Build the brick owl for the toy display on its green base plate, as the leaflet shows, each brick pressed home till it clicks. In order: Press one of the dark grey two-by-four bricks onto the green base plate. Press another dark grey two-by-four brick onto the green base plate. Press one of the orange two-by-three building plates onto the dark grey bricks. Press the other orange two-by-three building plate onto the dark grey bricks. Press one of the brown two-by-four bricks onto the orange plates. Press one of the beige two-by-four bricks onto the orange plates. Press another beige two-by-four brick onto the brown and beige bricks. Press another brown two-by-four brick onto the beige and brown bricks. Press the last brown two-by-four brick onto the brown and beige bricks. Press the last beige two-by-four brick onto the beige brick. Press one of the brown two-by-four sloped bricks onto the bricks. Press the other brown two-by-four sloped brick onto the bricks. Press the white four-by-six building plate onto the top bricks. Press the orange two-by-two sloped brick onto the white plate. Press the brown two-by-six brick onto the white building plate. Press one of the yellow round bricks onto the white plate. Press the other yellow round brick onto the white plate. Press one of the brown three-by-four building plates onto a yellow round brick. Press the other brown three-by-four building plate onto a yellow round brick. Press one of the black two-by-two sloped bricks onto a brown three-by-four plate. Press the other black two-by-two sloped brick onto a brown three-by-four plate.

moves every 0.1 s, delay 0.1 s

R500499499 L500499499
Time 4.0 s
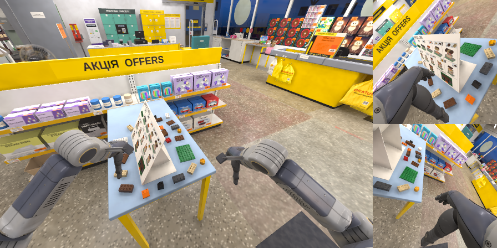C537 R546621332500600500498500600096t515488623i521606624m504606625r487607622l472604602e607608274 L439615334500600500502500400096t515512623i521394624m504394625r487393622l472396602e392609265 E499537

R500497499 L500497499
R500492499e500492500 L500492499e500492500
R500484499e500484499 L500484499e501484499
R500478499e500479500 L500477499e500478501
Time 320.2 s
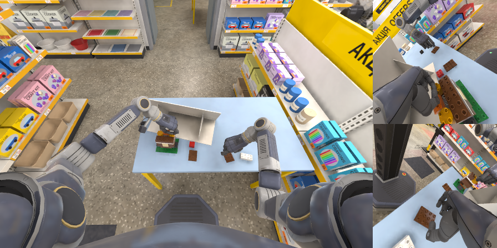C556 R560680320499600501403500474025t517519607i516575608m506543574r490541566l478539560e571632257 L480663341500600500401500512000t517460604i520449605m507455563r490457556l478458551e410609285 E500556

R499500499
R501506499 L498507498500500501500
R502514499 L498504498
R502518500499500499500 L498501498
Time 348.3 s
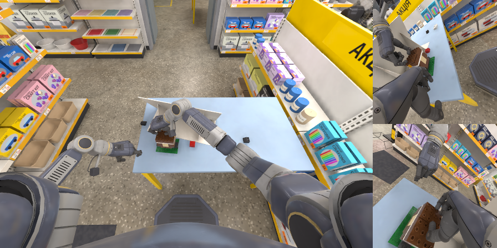C556 R467659337500600500400500506021t517520606i517569607m507543574r490540565l479539559e551619289 L431670308500600500406500465034t515487610i515420610m506457574r490460566l479461559e390604229 E500556

Rt501509500
Rt500504500
Rt500501500i500498500
hold
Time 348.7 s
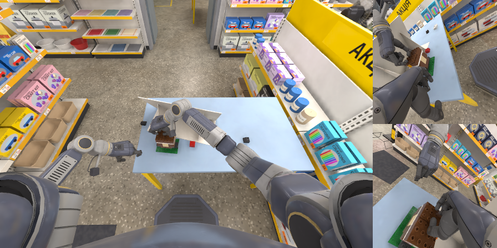C556 R467659337500600500400500506011t517527606i518564608m507543574r490540566l479539560e551619289 L431670308500600500406500465034t515487610i515420610m506457574r490460566l479461559e390604229 E500556

Rt500502500
R501500499t500501499i500497499
Rt500501500i500499500
R501501498t500502499i500498499
R501503499t500501500i500501500
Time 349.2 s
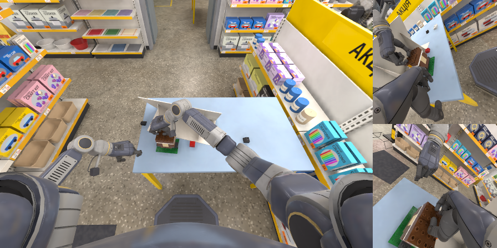C556 R467660337500600500400500506008t517529606i518562608m507543574r490540566l479539560e551619289 L431670308500600500406500465034t515487610i515420610m506457574r490460566l479461559e390604229 E500556

R501505499
R502508499
R503512498i499502502
R503516498499500499500t500500501
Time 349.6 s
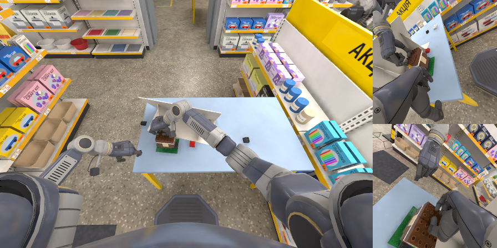C556 R467660337499600501400499506007t517531605i518562606m507543574r490540566l479539560e551620289 L431670308500600500406500465034t515487610i515420610m506457574r490460566l479461559e390604229 E500556

R504519498i499502503
R504521498i499503504
R504522498498500497500t501499503
R505522497
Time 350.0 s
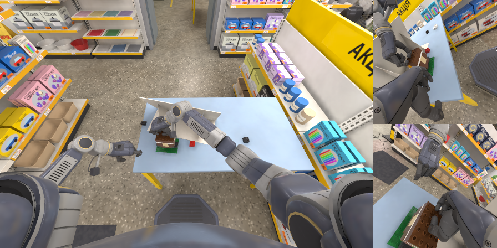C556 R467662338499600500400499506005t517532604i518562605m507543574r490540566l479539560e551620290 L431670309500600500406500465034t515487610i515420610m506457574r490460566l479461559e389604230 E500556

Rt501498504i498504506
Rt502497505 L500500502499500500500
L500500501
Rt502496506i499505507
